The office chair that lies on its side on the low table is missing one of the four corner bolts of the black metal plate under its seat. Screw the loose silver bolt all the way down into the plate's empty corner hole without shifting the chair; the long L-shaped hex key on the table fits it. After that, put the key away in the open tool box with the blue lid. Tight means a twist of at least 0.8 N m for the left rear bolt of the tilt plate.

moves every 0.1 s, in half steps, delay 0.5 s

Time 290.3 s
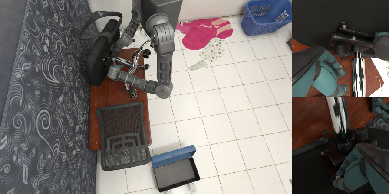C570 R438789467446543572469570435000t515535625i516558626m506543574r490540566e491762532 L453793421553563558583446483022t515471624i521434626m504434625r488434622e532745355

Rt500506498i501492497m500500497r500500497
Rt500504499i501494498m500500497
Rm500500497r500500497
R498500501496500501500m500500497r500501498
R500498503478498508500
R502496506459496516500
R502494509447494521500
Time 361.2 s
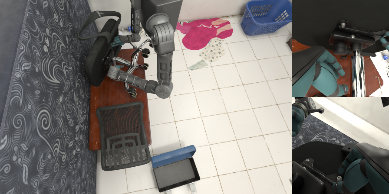C570 R436790470409524467493410456011t514528625i515565625m506543574r490540566e483747570 L453793422553563558583446483022t515471624i521434626m504434625r488434622e532746355

R498496491560506478500e472532466
R495498491566506476500e467546445
R495500491576506473500e488562414
R497504490585508468500e499570378
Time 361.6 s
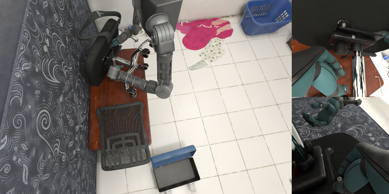C570 R437789469416553493475448418011t514528625i515565625m506543574r490540566e493741577 L453793421553563558583446483022t515471624i521434626m504434625r488434622e532745354

R495506488595508464500e496572342
R491506489603510461500e482560322
R492502491576506470500
R496500498537504485500
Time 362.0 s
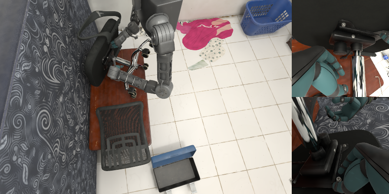C570 R436789469425563522466491407011t514528625i515565625m506543574r490540566e492747570 L453793421553563558583446483022t515471624i521434626m504434625r488434622e532745355

hold
hold
Rt500505499i500498500
R496500498t500506499i500496500
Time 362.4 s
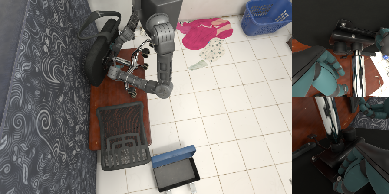C570 R435789468444547568467563430010t514528625i515564625m506543574r490540566e489762535 L453793421553563557582446483022t515471624i521434626m504434625r488434622e532745355

hold
R500500503t500504500i500496500
Ri500496500
Rt500503500i500496500
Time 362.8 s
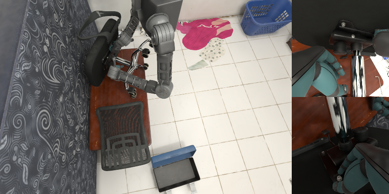C570 R436789469446543572469570435010t514528625i515564625m506543574r490540566e489762533 L453793422553563558582446483022t515471624i521434626m504434625r488434622e532745355

Rt500504500i500501500
Rt500504500
Rt500501500i501497499
Rt500504498i501492498m500500499r500501499
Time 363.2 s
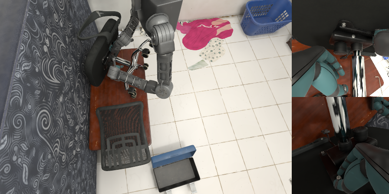C570 R435789468446543572469570435002t515534624i516560625m506543574r490540566e489762533 L453793421553563558583446483022t515471624i521434626m504434625r488434622e532745355

Rt501508497i502488497m500500497r500500497
Rt501509497
Rt500507498i501491498m500500497r500500497
Rt500503499i500495499m500500497r500500497
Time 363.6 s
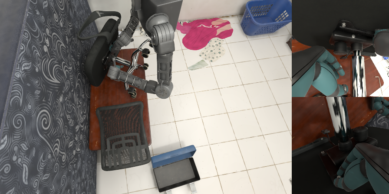C570 R435789469446543572469570435000t515537625i516560626m506544574r490540566e489762533 L453793421553563558583446483022t515471624i521434626m504434625r488434622e532745355

R500498500498500501500m500500497
R500496503482498507500i501495498m500500497r500501498
R501496504460496515500m500500497
R502496509449494520500
R502496509444494521500
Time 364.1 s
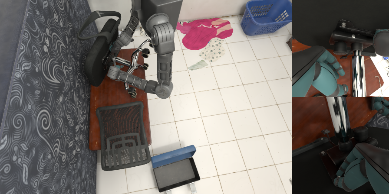C570 R435789468446543572469570435000t515538624i516558626m506544571r490540562e489762533 L453793421553563558583446483022t515471624i521434626m504434625r488434622e532745355

R502496506444494521500t501505498i501494498
R502498506443494522500t501506498i501492497r500501499
R502500509443494522500t501504499i500495498
R502500509444494521500
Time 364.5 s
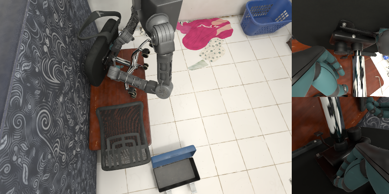C570 R435789468442552563466555424000t515537624i516558626m506544567r490541560e490761540 L453793421553563558583446483022t515471624i521434626m504434625r488434622e532745354

R502502509444494521500t502506498i501494498
R501502507444494521500t501507498i501492498m500501499r500500499e493456558
R499504508444494521500t501508498i501491498m500501498r500500498
R498504507444494521500t502509497i502490497m500501497r500501498
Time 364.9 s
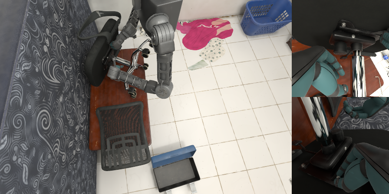C570 R435788469431562537464516408000t515537624i516557625m506544566r490542559e492754559 L453793421553563558583446483022t515471624i521434626m504434625r488434622e532745355

R498504504459496513500t502510497i502489496
Rr500501499
Rt502508498i501491497m500500499
Rt502506498i501493497
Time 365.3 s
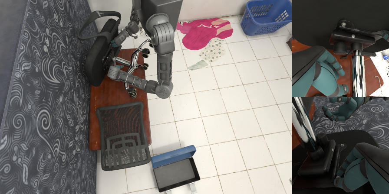C570 R436789469421561510469475408000t515537624i516557625m506544566r490542558e492744574 L453793421553563558583446483022t515471624i521434626m504434625r488434622e532745355

Rt502504499i500496499
Rm500499502r500499501
R498500501r500499502
R500500503m500499503
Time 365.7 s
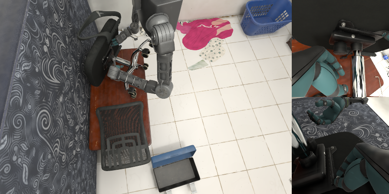C570 R436789470417555494475452416000t515537624i516557625m506545563r490543556e490740578 L453793421553563558583446483022t515471624i521434626m504434625r488434622e532745355

hold
hold
Rt501503499i501496498r500499501
Rt500501500i500498500
Rt500499500i500501500r500500499
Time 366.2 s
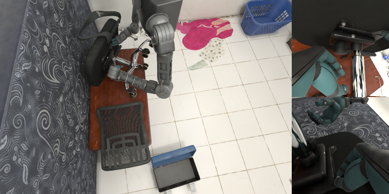C570 R436789470417555494474452416000t515537624i516558626m506544565r490542558e490740578 L453793421553563558583446483022t515471624i521434626m504434625r488434622e532745355

Rt500497500i499503500r500501499
Rt500495500i499504500
Rt500493500i499507499m500500502r500499503
Ri499507499m500501503r500499505
Rm500501504r500498506
Ri500503500m500501503r500499505
hold
Ri500500501m500500502r500500502
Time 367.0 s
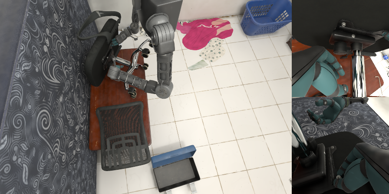C570 R436789470417555494474452416004t515533624i515561626m506544566r490542558e490740578 L453793421553563558583446483022t515471624i521434626m504434625r488434622e532745355

Ri500498500
Ri500498500
Ri500498500m500500502
hold
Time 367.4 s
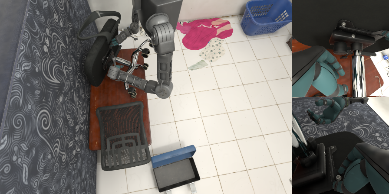C570 R436789470417555494474452416011t515529624i515567625m507545570r490540564e490740578 L453793421553563558583446483022t515471624i521434626m504434625r488434622e532745355

hold
Rm499499501
hold
R502500499
hold
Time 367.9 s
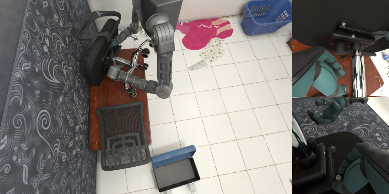C570 R436789470417555494474452416011t515529624i515566625m507545573r490540566e490740578 L453793421553563558583446483022t515471624i521434626m504434625r488434622e532745355

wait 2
Rt500504500i500495500
hold
Ri500495500
Rt500503500i501495500
Rt500503500i501495500
Ri500498500
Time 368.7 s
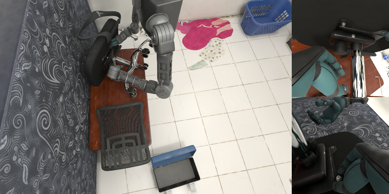C570 R436789470417555494474452416010t515529624i515565625m506544574r490540566e490740578 L453793421553563558583446483022t515471624i521434626m504434625r488434622e532745355

Rt500503500i500500499
Rt500503500
Rt500503501
Rt499500500
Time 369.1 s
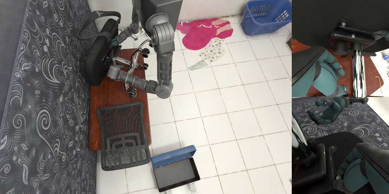C570 R436789470417555494474452416003t515533624i516560626m506544574r490540566e490740578 L453793421553563558583446483022t515471624i521434626m504434625r488434622e532745355

Rt500503499i501495499
Rt500507497i501491497m501500497r500500497
Rt501508497i501490497
Rt501508497m500500497r500500497
Rt501508497m500500497r500500497
Rm500500497
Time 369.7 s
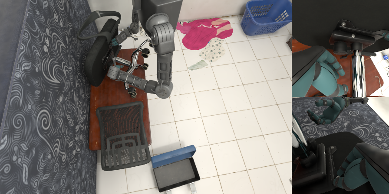C570 R436789470417555494474452416000t515537624i516559625m506544574r490540566e490740578 L453793421553563558583446483022t515471624i521434626m504434625r488434622e532745355

Rt500504499i501495499m500500497r500500497
Rt499504499i501494498m500500497r500500497
R494500505491500505500m500500497
R495502507472498510500t499503499i501495498m500500497r500501498
R496504508454496517500t499505498i501495498m500500497
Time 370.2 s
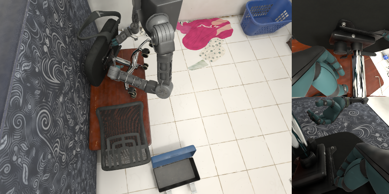C570 R436789469417555494474452416000t516539623i516557625m506544570r490540562e490740578 L453793421553563558583446483022t515471624i521434626m504434625r488434622e532745355

R495504509446496522500i501494498m500501498r500501499
R495504507443496522500t500506498m500501498r500501499
R495504507443494522500
R495506507443494522500r500501499
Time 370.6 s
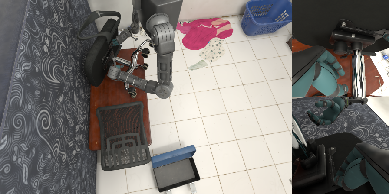C570 R437789469416554493475451417000t517541623i517554624m506544567r490540559e490740578 L453793421553563558582446483022t515471624i521434626m504434625r488434622e532745355

R494506505443494522500
R493506504444496521500r500501499
R491506502444496521500
R491508502441494520500t498496502i499503502m500499505r500498504
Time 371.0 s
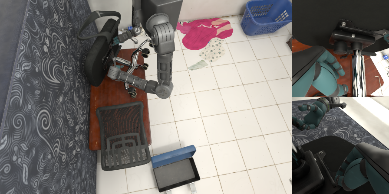C570 R437789470410535472487420442000t517542622i517553624m506545564r490542557e484744574 L453793421553563557582446483022t515471624i521434626m504434625r488434622e532745355

R490508501441494520500t498499502i499500502m500498511r500497510
R492506499452496517500
R492502499472498510500t498502501i500496500
Rt499502499i501495498
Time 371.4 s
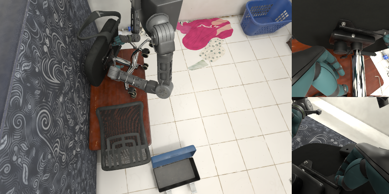C570 R437790470409511461500404472000t517542622i517553624m506545563r490543556e483750566 L453793421553563557582446483022t515471624i521434626m504434625r488434622e532745355

Rt500508497i502491497m500500498r500500499
Rt500511496i502488496m500500497r500500497
Rt499510497i501490497
Rt499502499i500498499m500500499r500500499
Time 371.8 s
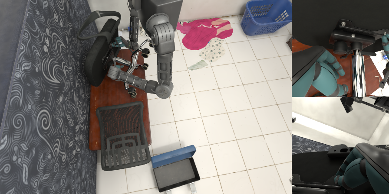C570 R437790470411483458514401510000t516541624i516554626m507543572r490540564e481758550 L453793421553563557582446483022t515471624i521434626m504434625r488434622e532745355

Rt499492500i499511501m500500502r500500502
Rt498488500i498514501m500500503r500500503
Rt499490500i498516501
Ri497518499
